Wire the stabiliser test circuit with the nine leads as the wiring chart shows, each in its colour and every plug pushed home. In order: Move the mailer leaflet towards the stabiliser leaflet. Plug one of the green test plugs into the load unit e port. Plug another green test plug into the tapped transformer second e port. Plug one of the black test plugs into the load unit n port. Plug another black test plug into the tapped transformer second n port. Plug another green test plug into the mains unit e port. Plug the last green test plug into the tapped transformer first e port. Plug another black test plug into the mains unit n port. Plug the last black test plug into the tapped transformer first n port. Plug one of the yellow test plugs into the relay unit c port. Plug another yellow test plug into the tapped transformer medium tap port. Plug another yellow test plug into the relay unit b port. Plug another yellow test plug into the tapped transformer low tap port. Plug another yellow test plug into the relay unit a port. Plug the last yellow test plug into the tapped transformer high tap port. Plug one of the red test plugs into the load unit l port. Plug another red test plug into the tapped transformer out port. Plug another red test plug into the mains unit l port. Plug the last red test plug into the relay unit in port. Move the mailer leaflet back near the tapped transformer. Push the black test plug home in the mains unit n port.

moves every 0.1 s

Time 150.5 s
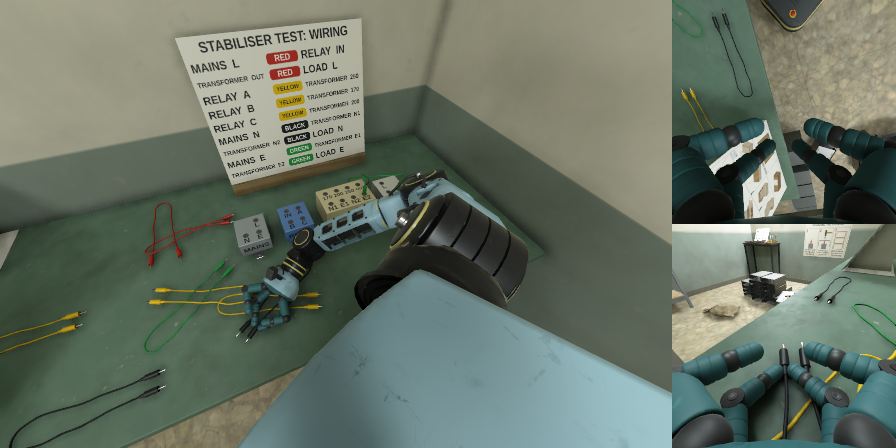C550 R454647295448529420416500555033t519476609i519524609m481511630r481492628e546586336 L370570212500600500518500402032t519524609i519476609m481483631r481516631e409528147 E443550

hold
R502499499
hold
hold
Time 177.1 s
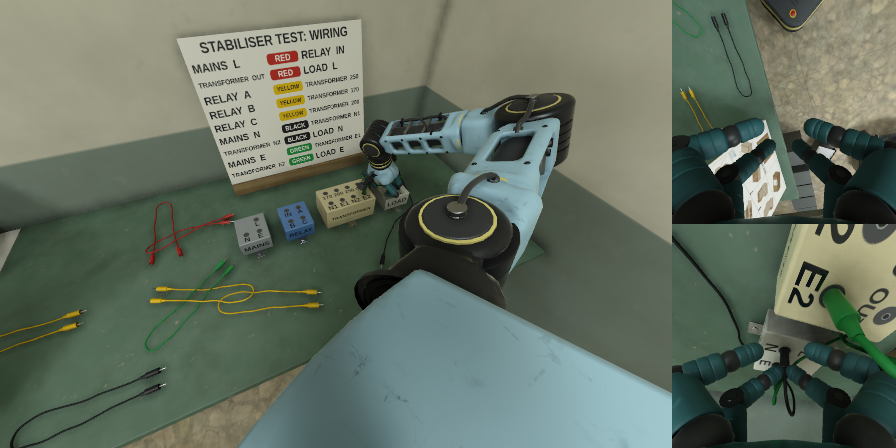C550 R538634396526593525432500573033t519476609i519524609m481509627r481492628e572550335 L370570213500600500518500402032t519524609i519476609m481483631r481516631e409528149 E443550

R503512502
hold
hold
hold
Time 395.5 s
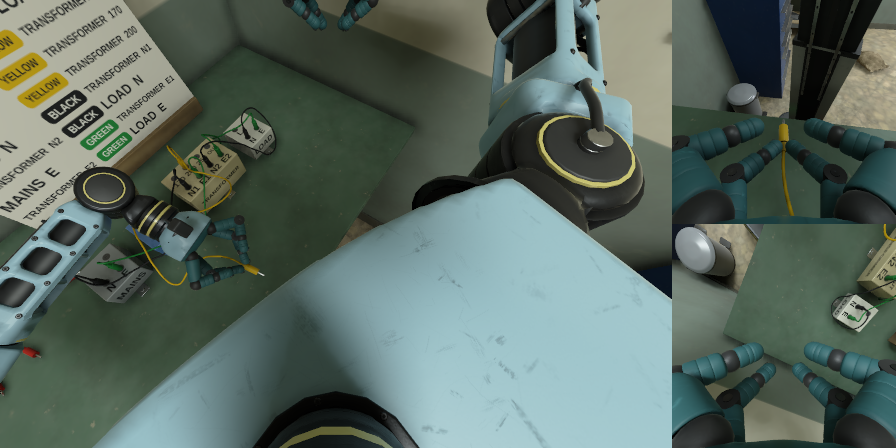C568 R497565364500600500400500504033t519476609i519524609m481517631r481483631e562543340 L457609274572558463454501411032t519524609i519476609m481491629r481509629e395575219 E460568

L492448507517540524500e505450553
L488462510519540523500e506441547
L483477513522541520500e507442538
L478489516524541518500e507444528
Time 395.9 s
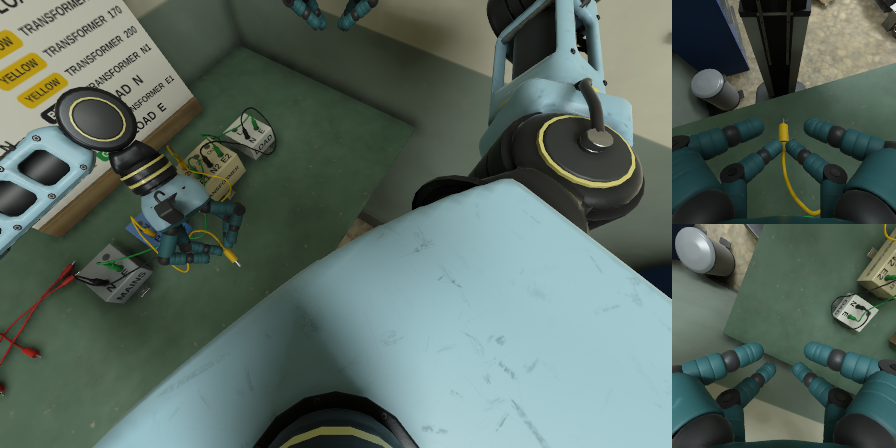C568 R497565364500600500400500504033t519476609i519524609m481517631r481483631e562543340 L452598277536581454420502440032t519524609i519476609m481491629r481509629e396559234 E460568

L472496520526541515500e504456515
L467500524527540513500e501468506
L462501528528540509500e496479496
L458502532529540506500
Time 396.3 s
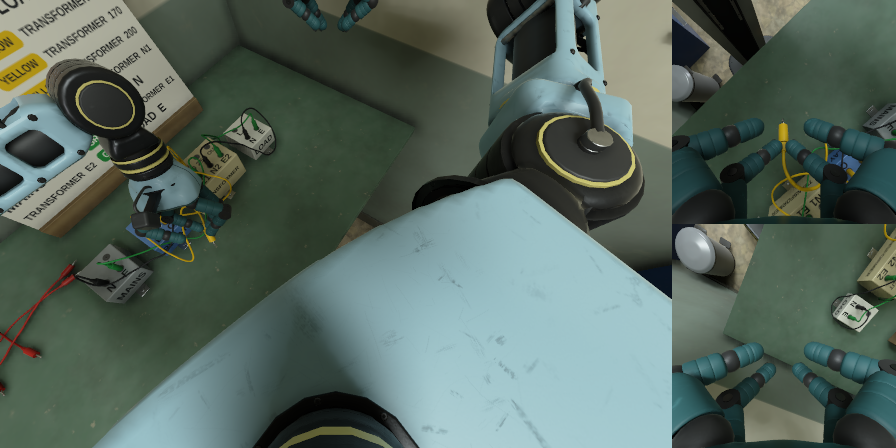C568 R497565364500600500400500504033t519476609i519524609m481517631r481483631e562542340 L441599286508595470402502480032t519524609i519476609m481491629r481509629e396547237 E460568

L454503536530540503500
L451503539530540500500
L448503542530539497500
L445504545529538494500
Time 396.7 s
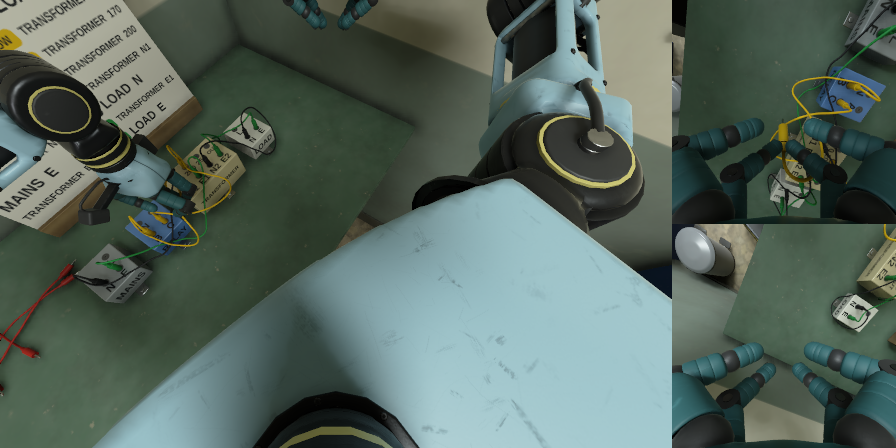C568 R497565364500600500400500504033t519476609i519524609m481517631r481483631e562542340 L428599297502600496402502519032t519524609i519476609m481491629r481509629e392546231 E460568

L442505548528537491500
L440506551526535489500
L440512553522530489500
L443519551517523491500
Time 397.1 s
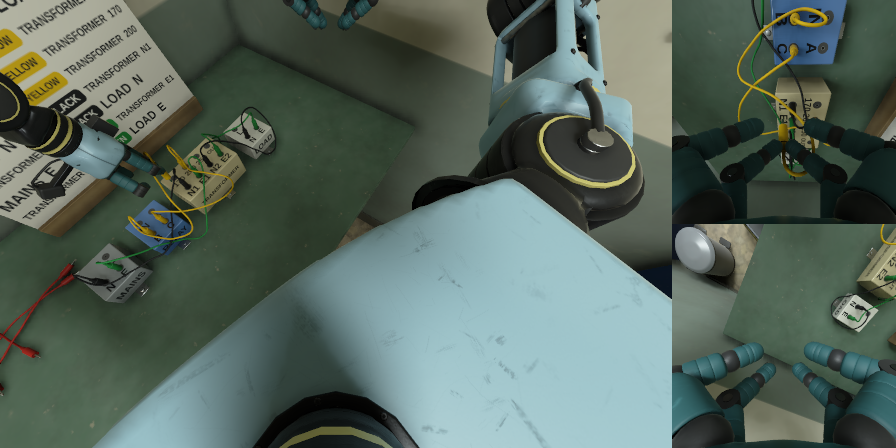C568 R497565364500600500400500504033t519476609i519524609m481517631r481483631e562542340 L410601314516597519417503556032t519524609i519476609m481491629r481509629e391551227 E460568

L457530538512514494500
L473537523507507497500
L487530510504503499500
L494519503
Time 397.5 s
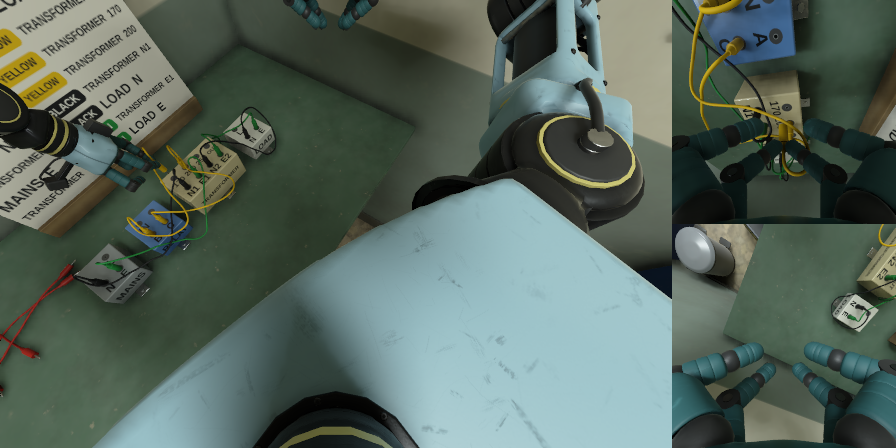C568 R497565364500600500400500504033t519476609i519524609m481517631r481483631e562542340 L400611324525594525426502567032t519524609i519476609m481491629r481509629e395557233 E460568

hold
hold
hold
hold
hold
